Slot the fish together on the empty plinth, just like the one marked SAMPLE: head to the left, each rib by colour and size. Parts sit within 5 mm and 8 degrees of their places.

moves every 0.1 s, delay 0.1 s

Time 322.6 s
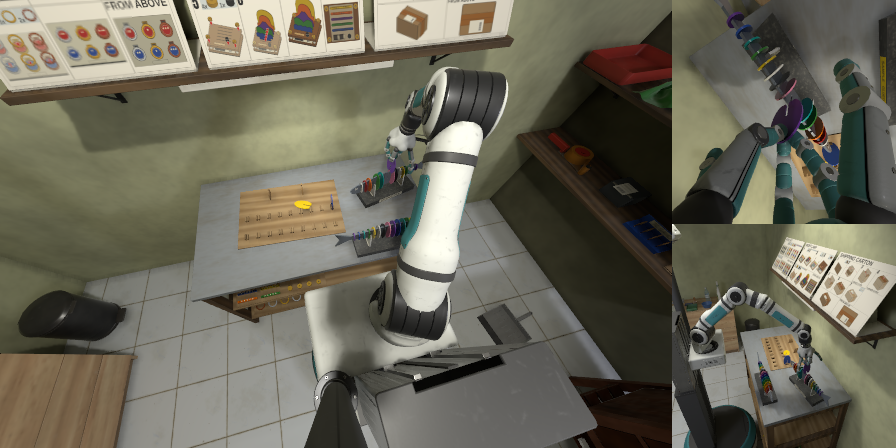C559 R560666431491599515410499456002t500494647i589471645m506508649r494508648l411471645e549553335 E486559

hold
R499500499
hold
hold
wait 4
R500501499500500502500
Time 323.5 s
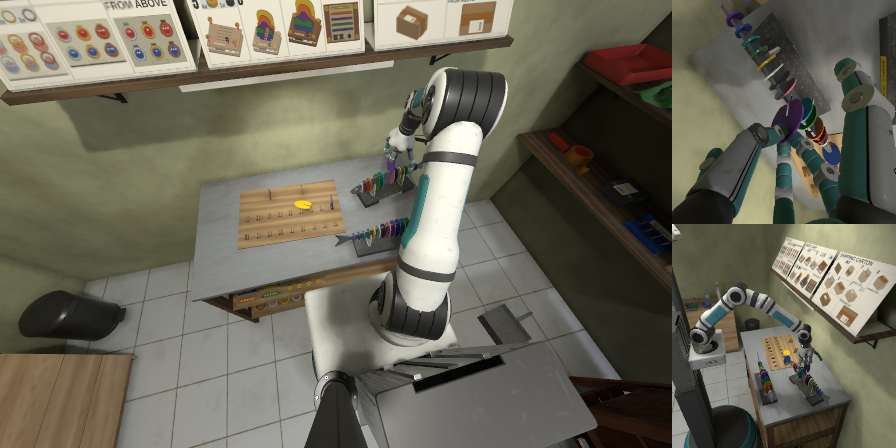C559 R560666431491599515410499456002t500494647i589471645m506508649r494508648l411471645e549554335 E486559

R500504500499499504500
R501511500
R500518499
R499517498
R500512499500500500500
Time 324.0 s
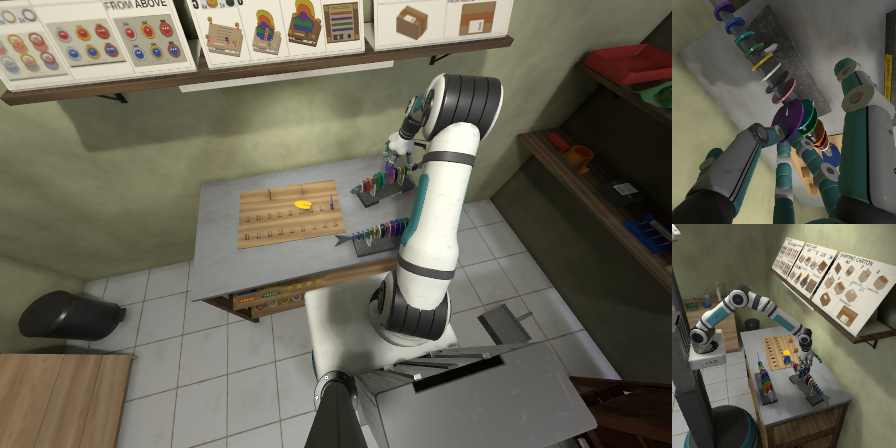C559 R559674431488598513410495456002t500494647i589471645m506508649r494508648l411471645e551557338 E486559

R500508499
R500506499
R500506499
R500506499
R500504499
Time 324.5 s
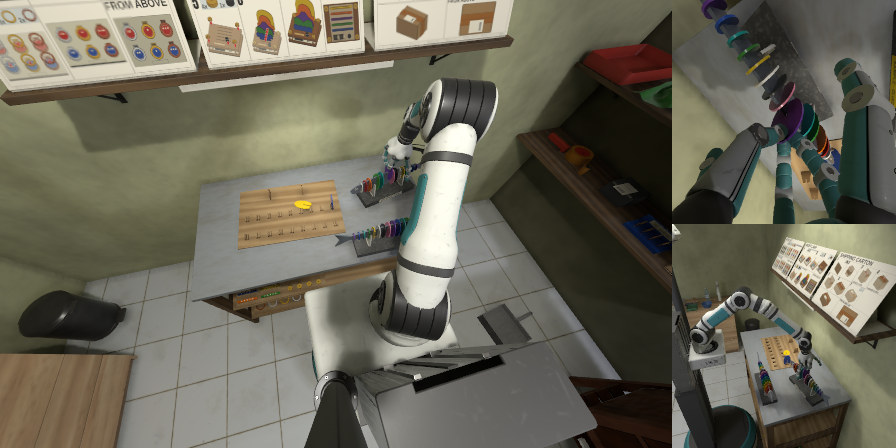C559 R559678431488598513410495456002t500494647i589471645m506508649r494508648l411471645e551559340 E486559

R500502499t500508495m494495496r507494495
hold
hold
Rt500507496m493491494r506493495
hold
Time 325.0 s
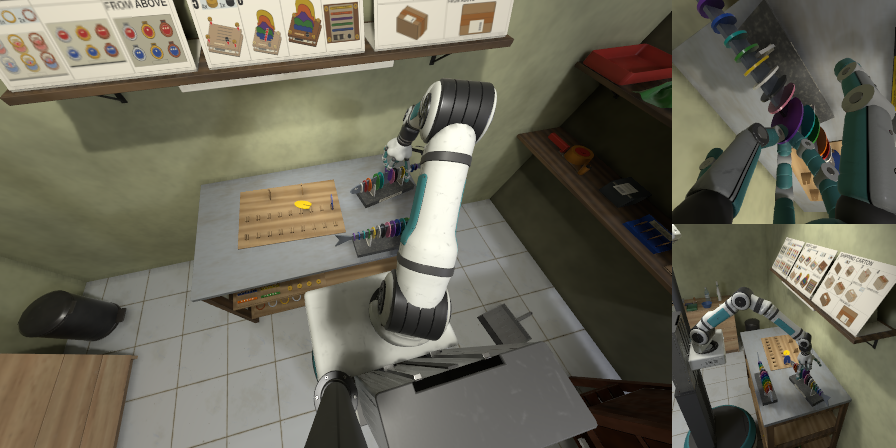C559 R559679431488598513410495456002t500494646i589471645m507509649r494509648l411471645e551559340 E486559

hold
R500505499499500502500
R500510500498500503500
R501509500
R500505499
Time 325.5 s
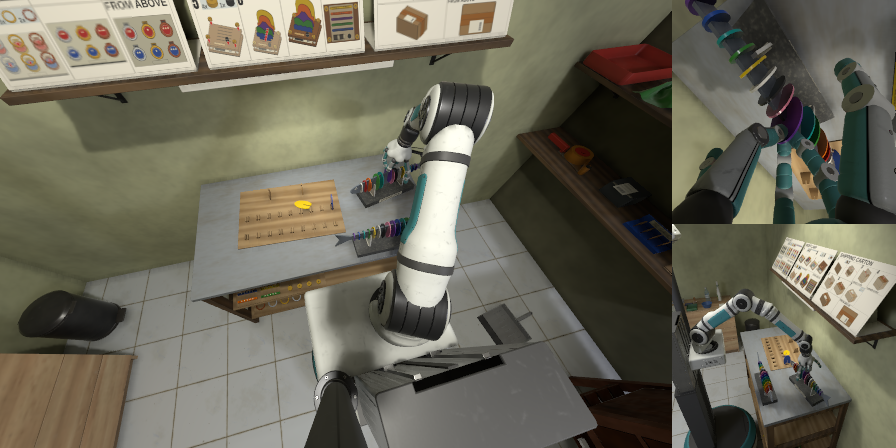C559 R559682432485598511411492456001t500494646i589471645m507508649r494508648l411471645e552562342 E486559

Rm492492494
R500500499
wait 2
Rt500506497m494495496r504495497
R500500499t500502499m498498499r501498499
Rt500499500m501500500r500501500
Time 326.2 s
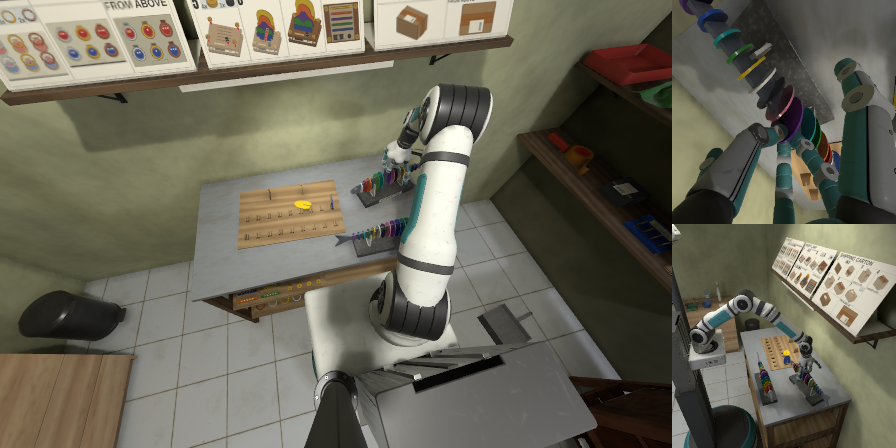C559 R559683432485598511411492456002t500494647i589471645m506508649r494508648l411471645e552563343 E486559

Rm501501500
R500498499t500499499r500501499
R500497499m500501499r499501499
R500494499t500497499i502500499m501502499r498502499l498499499
R500490499t500493500i509497496m502504499r497504500l491497495
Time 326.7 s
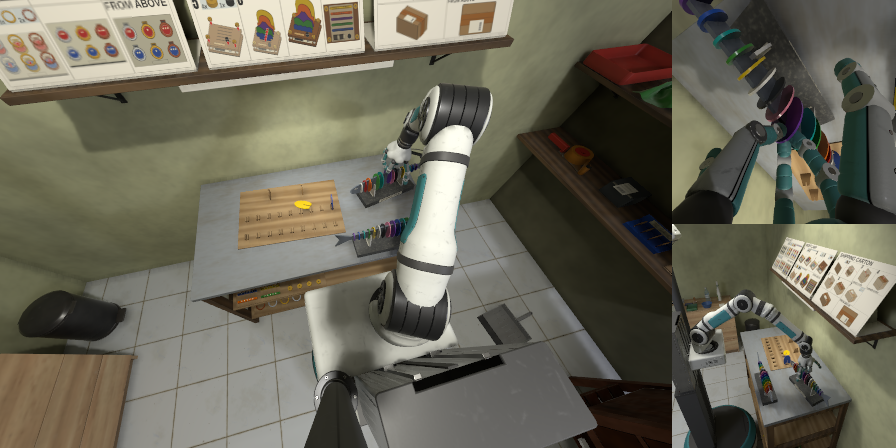C559 R559682432485598511411492456006t500492646i589471645m508510649r493510648l411471645e552562342 E486559

R500485499t500494501i515495491m501503499r498502500l487496492
R498481498m501501499r499501500l487496492
R487482494i513496491m500500499l488496491
R475488489500501500500r501499499l490497493
R463493485499503499500i507498494l492497494
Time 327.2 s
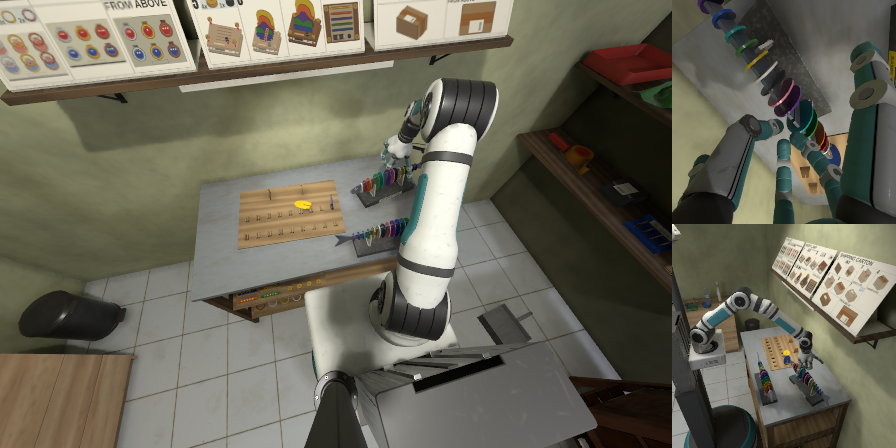C559 R555675430485598512411492456014t500485647i607465634m509512647r491512647l395466635e549556338 E486559

R455496482498505498500i504499496l495498495
R451498481498507497500i503499497
R450499480498507497500l499500499
R451500480498506497500l496499496
R451502480497506498500l496499496
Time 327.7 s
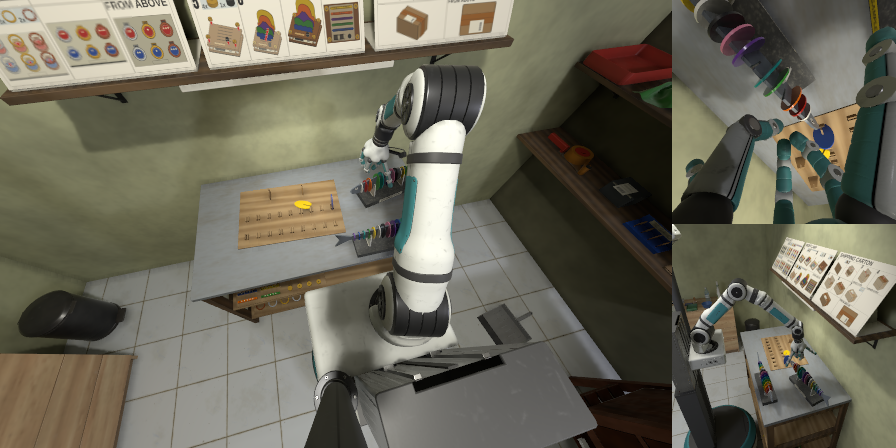C559 R530674420491599510406495466013t500485647i612464629m509512647r491512647l391465632e536550332 E486559

R451505480497507498500
R452509481498507497500l498499498
R454515482498506497500
R458521483498506498500
R467528486499504499500l496499496
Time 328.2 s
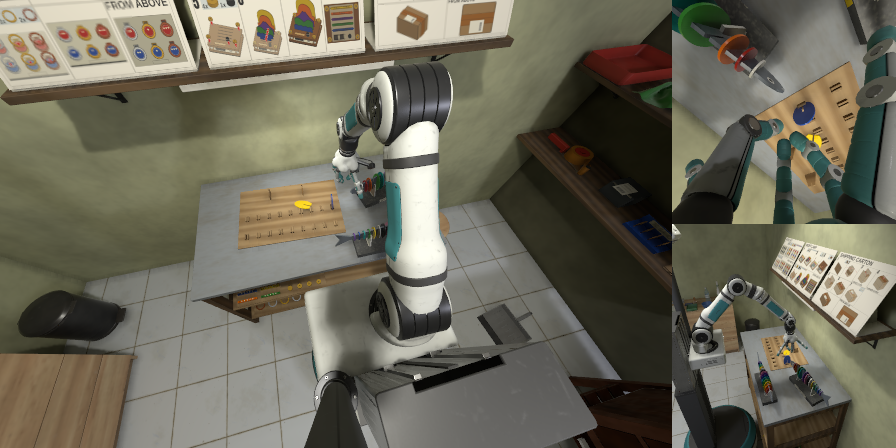C559 R504679410498600506402500479013t500485647i613464629m509512647r491512647l390464632e523551332 E486559

R477532490499502500500
R488529494
R496522497
R500511499
R501502499
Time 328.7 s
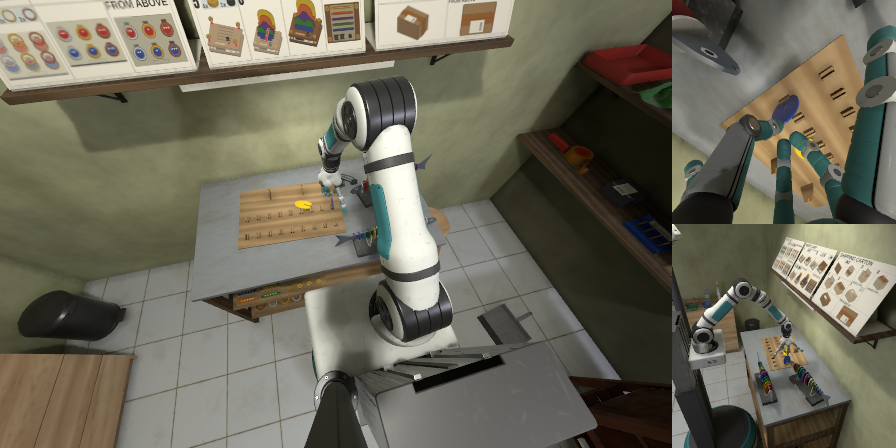C559 R495694406499600505402500482013t500485647i613464629m509512647r491512647l389464631e518558337 E486559

hold
hold
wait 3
R502499500
hold
hold
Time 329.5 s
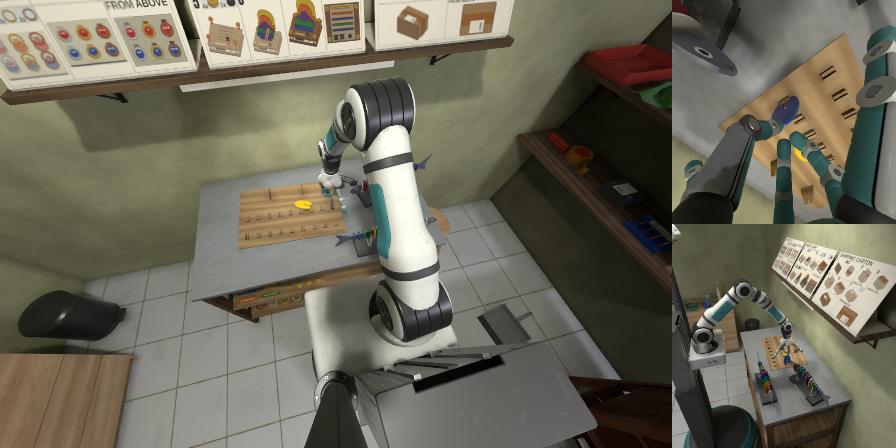C559 R495694407499600505402500482013t500485647i613464629m509512647r491512647l389464631e518558337 E486559

hold
R501508499
R501515499
R501514500
R502508500
R502503499
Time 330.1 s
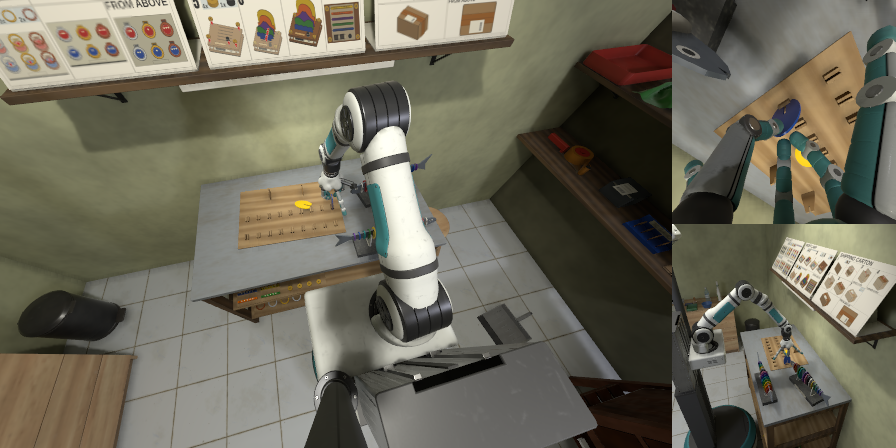C559 R495700407499600505402500482013t500485647i613464629m509512647r491512647l389464631e517561339 E486559

hold
hold
R501500499t500504500m498497500r502497500l498499498
R501501499t500506500m497496500r503496500
R501500499t500506500m497496500r503496500
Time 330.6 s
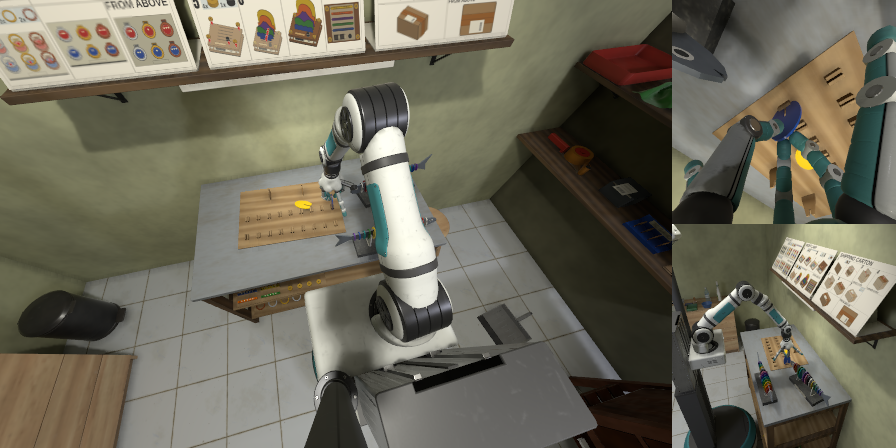C559 R495701407499600505402500482008t500488647i613464629m508510647r493510647l389464631e517561340 E486559

Rt500506500m496495500r503496500
Rt500506499m496495500r504495501
Rt500501499m495494501r504495502
Rt500504497i499500501m497496497r503497497
R501499499t500508495i496501504m495494494r505494493l501500501
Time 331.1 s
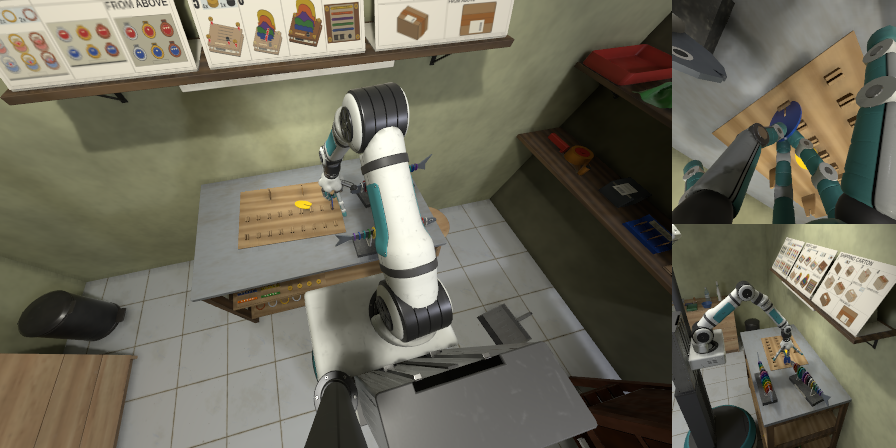C559 R495701407499600505402500482002t500491648i612464629m506507650r494507651l389464631e517561340 E486559

R501496500i494502505m495495493l505502505
R501493500i494502505l508503506
R501488499i494502505m495494495l507502506
R501484499i494502505l506502505
R501483499i494502504m495493495l506502504
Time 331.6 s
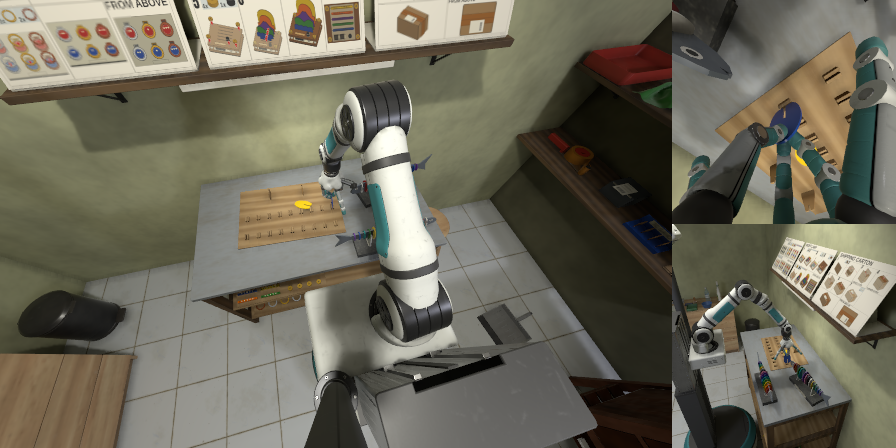C559 R495696407499600505402500482002t500493646i605466636m506508648r494508648l396466637e517559338 E486559

R501484499t500506497i494502504l504501503
R501490500i494502504
R501496500i493502504l503501502
Ri493502504l501500500
hold
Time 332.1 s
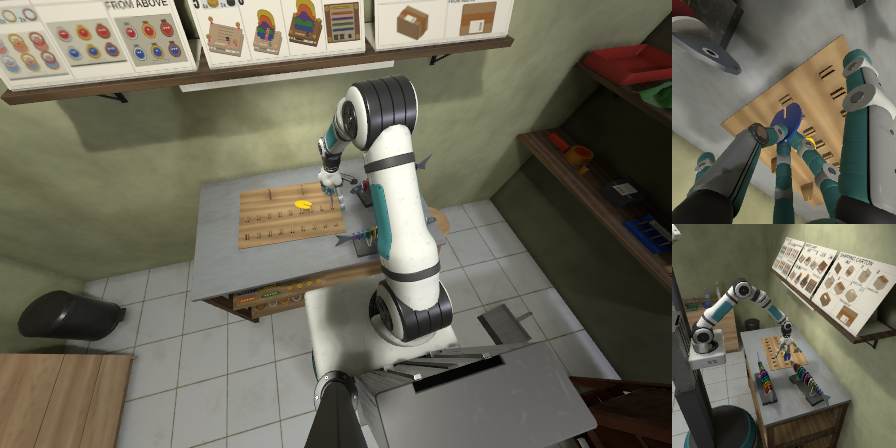C559 R495692407499600505402500482002t500493647i595469643m506508648r494508648l402468641e518556336 E486559

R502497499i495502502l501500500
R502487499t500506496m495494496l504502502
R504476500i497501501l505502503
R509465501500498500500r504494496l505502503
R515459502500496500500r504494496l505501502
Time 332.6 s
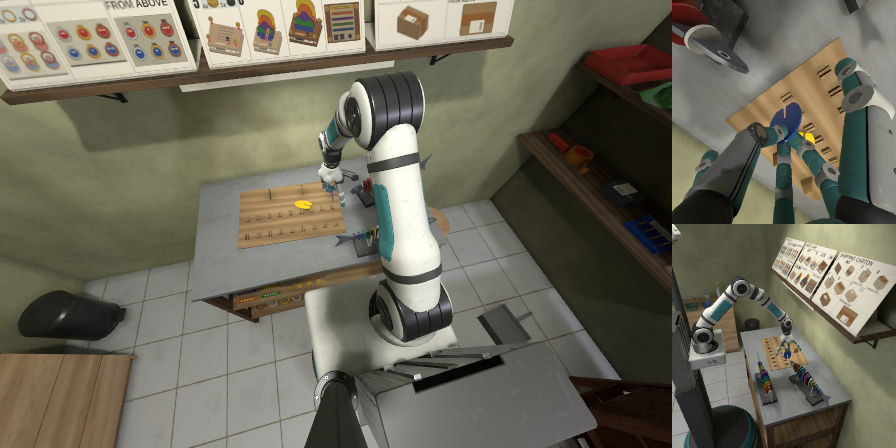C559 R497683407499600505402500480002t500494646i589471645m506508648r494508648l406470643e520551331 E486559

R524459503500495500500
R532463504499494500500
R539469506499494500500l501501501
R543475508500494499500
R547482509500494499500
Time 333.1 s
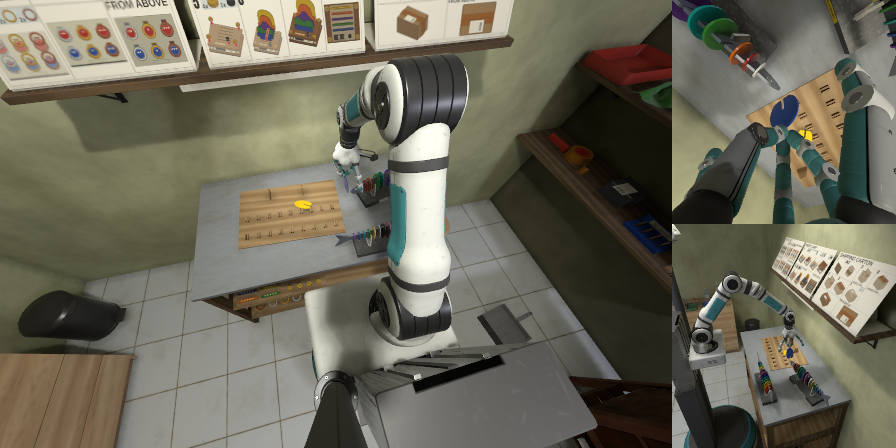C559 R514664410499600505405500470000t500495645i589471645m506507647r493506647l410471645e530544324 E486559

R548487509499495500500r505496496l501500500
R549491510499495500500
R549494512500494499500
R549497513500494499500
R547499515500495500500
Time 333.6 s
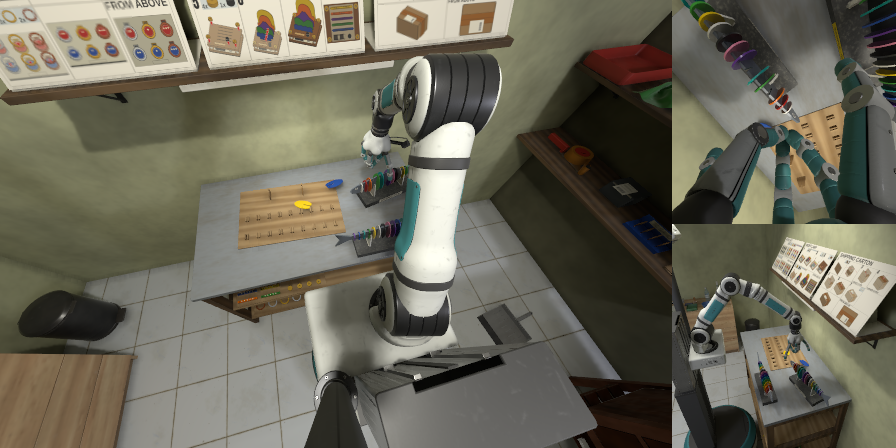C559 R541660417498600504409500459000t500495645i589471645m506506647r493506646l411471645e540545327 E486559

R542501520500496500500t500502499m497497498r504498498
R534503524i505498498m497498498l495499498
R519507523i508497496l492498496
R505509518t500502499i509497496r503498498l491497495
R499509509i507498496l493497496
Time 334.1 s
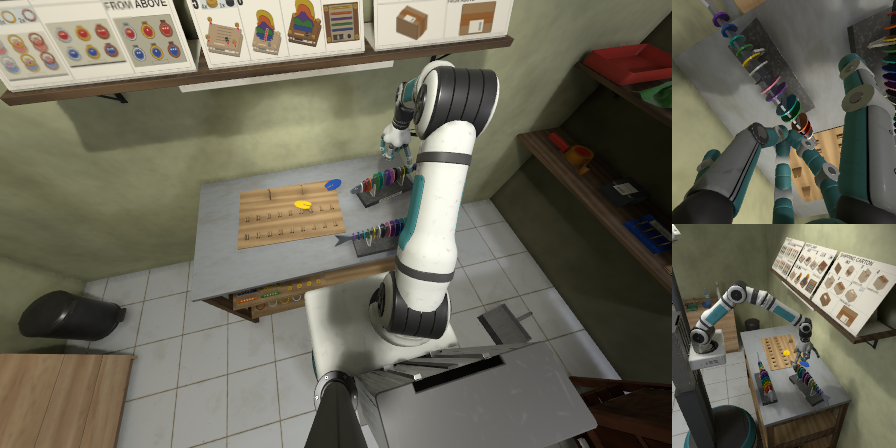C559 R555663429498600503410499456000t500495645i596468642m506507647r493507647l405469642e545554336 E486559

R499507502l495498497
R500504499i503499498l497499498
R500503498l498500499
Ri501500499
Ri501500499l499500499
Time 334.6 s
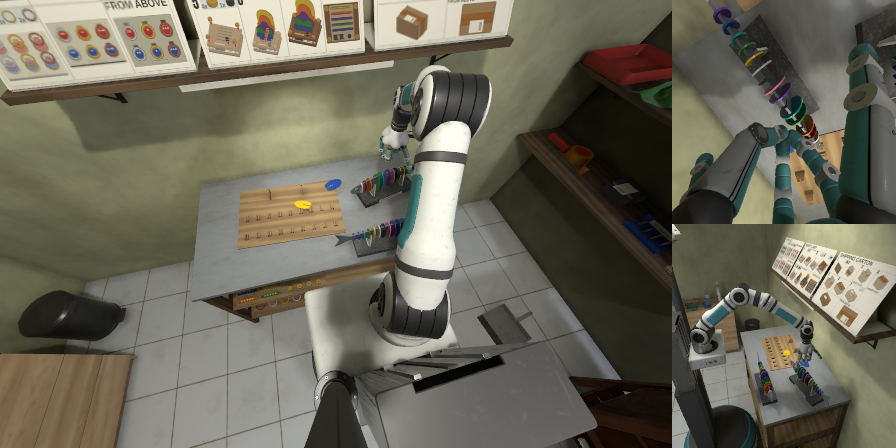C559 R555666429498600503410500456000t500495646i601467639m506507647r493507647l399467639e546555338 E486559

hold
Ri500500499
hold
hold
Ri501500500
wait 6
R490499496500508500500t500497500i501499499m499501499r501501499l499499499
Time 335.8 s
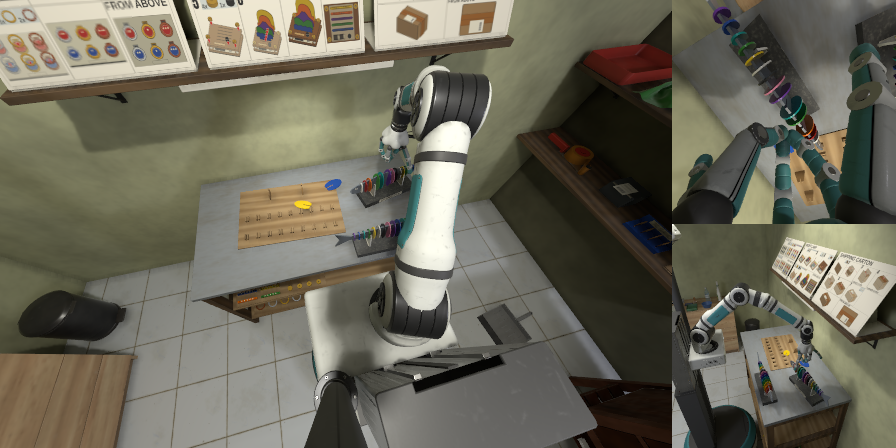C559 R555666429498600503410500456000t500495646i602467638m506507647r493507647l399467638e546555337 E486559

R480499493499515500500t500480503i505498496m508513501r492514502l494498496
R473499491499518500500t500460504i509497493m519528502r479532503l490497493
R470501490500518500500t500459501i509497492m520528501r479531501l490497492
R466502488500518500500t500474498i507498494m514520499r485521498
R464503487499518500500t500489497m510514498r492511497
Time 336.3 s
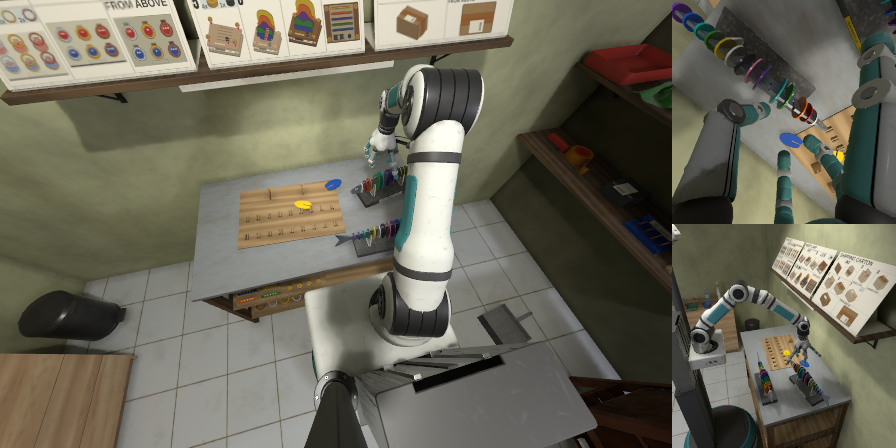C559 R540667425499600503401500487072t500453648i611464630m524533648r474536648l390464631e539552335 E486559

R462503488499518500500l496499496
R461505487499518501500l496499496
R460506487499518501500t500499500
R460505487500518500500
R462506487500518500500l496498496
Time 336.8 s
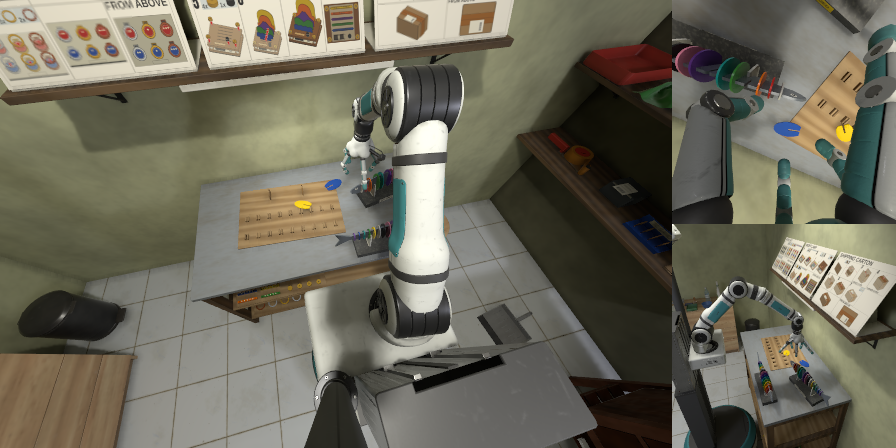C559 R518670418500600502403500522085t500449646i613463629m530541646r470541646l390465632e530551333 E486559

R464507488499517501500
R466507489499517501500
R469507490499518501500l499500499
R474507491499518501500
R479506492500520500500
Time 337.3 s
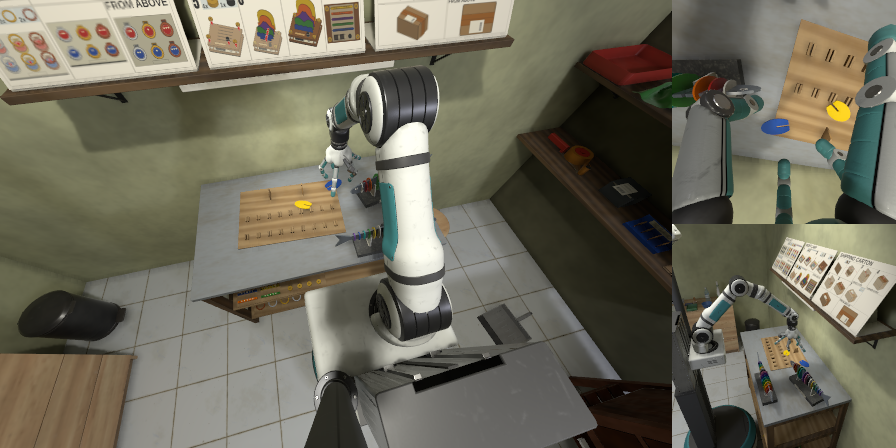C559 R500674413500600500416500554085t500449646i613463629m530541646r470541646l388464630e522552332 E486559

R489503495500530500500l498499498
R498500498500540501500
R502498500500545501500l498499498
R502499499500546500500
R501499499500545500500
